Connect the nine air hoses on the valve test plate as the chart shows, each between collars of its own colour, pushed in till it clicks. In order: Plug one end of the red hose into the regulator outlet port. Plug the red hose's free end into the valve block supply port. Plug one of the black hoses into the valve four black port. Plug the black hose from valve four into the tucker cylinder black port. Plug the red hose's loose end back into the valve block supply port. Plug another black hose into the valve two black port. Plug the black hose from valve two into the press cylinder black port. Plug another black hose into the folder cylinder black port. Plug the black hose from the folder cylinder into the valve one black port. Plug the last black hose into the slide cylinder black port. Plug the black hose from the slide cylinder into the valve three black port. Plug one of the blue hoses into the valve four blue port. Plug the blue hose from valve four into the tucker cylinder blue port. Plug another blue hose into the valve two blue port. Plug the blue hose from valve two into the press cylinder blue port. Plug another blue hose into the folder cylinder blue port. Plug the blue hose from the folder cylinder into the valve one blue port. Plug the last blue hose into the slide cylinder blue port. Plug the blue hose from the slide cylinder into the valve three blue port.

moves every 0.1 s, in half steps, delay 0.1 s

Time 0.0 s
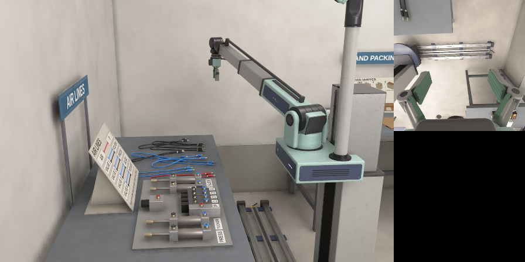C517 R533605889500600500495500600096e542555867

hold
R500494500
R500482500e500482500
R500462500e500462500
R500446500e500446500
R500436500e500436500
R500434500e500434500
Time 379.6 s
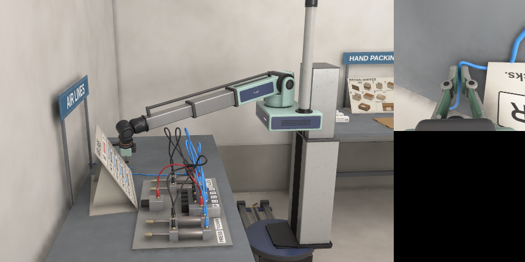C517 R412685732494591542504542409005e438629719

R499496507518496501500
R499496510520496502500
R500496508521494501500
hold
R500500506
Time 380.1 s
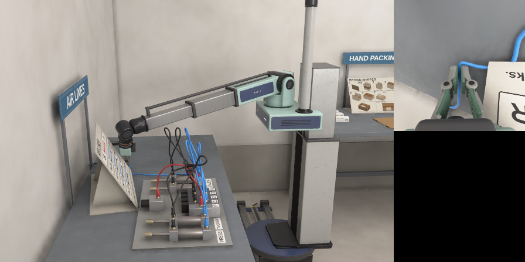C517 R412684732493589546501546411005e438629718

R500502506517492499500
hold
hold
hold
hold
hold
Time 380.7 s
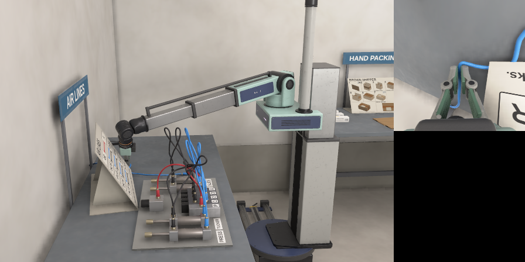C517 R412683733493588547501547412005e438629717

R500504503508492497500
R497506503498492496500
R496508502489492495500
R494510503480494492500
R494510500470496491500
R493510499463500493500
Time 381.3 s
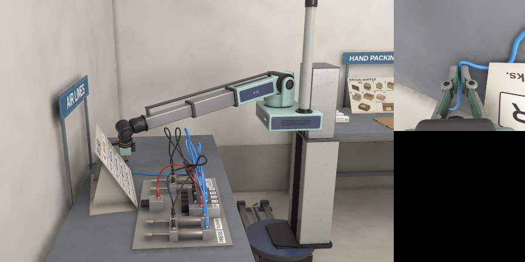C517 R411685733496593537506538408005e436628723

R493510502460506496500
R493512502462514497500
R494510503465522497500
R494510503467528497500
R496508504472534498500
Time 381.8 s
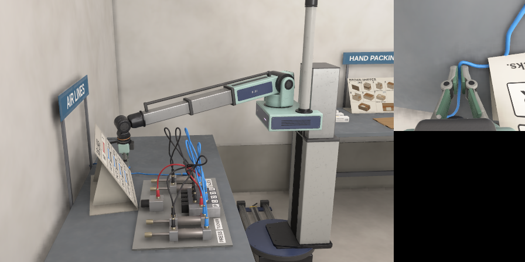C517 R410687734500599514499514401005e432627736

R497508506477538498500
R499506504484542499500
R500504503490546499500
R500502503494546500500
R502500504497548500500
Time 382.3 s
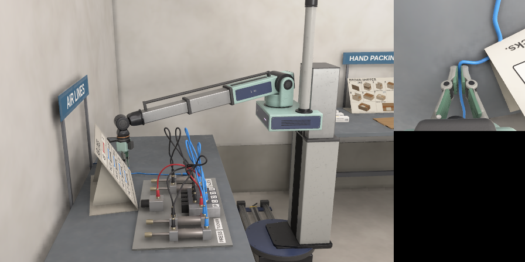C517 R409688735503600499469500405005e431628743

R503500506500546500500
R503500506500548500500
R502500504500546500500
R502500504500548500500
R503500503500546500500
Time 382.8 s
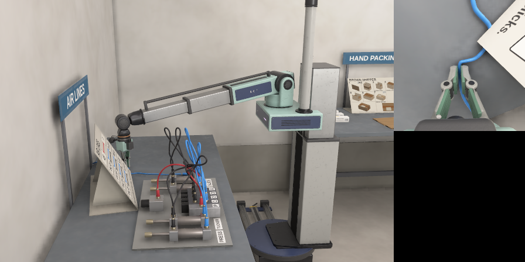C517 R410688736502600498439500421005e432628745

R504500504500546500500
R504500504500544500500
R503500503500542500500
R503502503500538500500
R501502501500534500500
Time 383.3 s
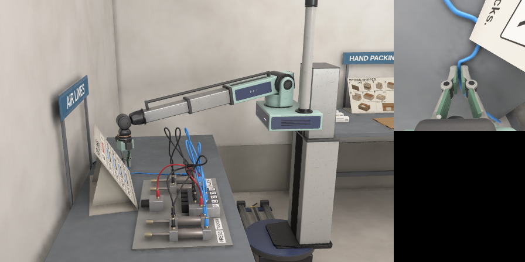C517 R411688736502600497416500445005e433628746

R501500501500526500500
R501500501500518500500
hold
hold
hold
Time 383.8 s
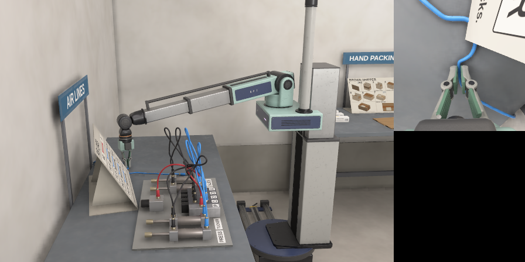C517 R411689737501600497409500459005e434628746

R500500500500500500525
hold
hold
hold
hold
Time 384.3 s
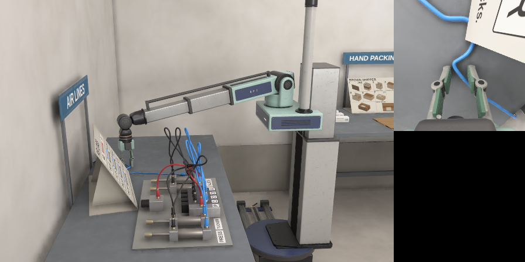C517 R411689737501600497409500459030e434628746

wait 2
R500500497500502500500
R498500496500504500500
R497500492500506500500
R495500490500506500500
R497500483500508500500
